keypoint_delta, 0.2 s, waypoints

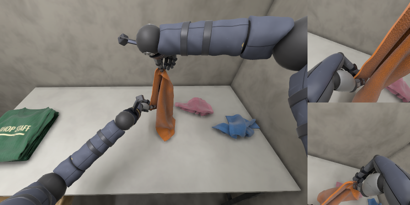R 35 291 503, 10 97 24, 37 -26 89, 0, tips 12 36 125, 21 51 126, 4 52 126, -12 47 121, -28 49 109. L -4 504 482, 75 55 37, 44 1 -90, 0, tips 15 -39 125, 21 -52 126, 5 -51 126, -13 -47 122, -28 -49 109. Base. Head 0 45. Camera 1496, 0 71 71, 100 0 0

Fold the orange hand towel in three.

R504494500499499501498499502t507534484i498480490m501489494r500500500 L489484504495510492492508501t504466483i498520491m500509495r500500500l500500500 B500500500
